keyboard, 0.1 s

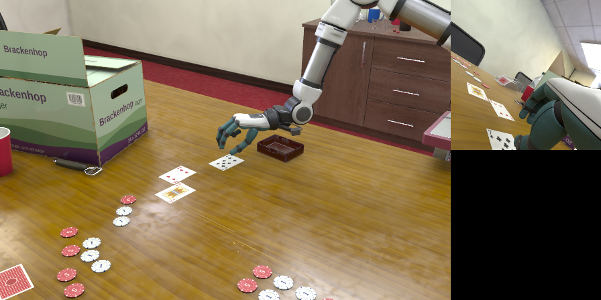R 0 589 1221, -62 77 -16, -75 -64 -19, 26, tips 15 26 124, 23 67 125, 6 67 125, -10 40 66. Camera 637, -1 44 90, 100 1 0

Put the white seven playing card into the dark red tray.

> a5 f7 s1 x1
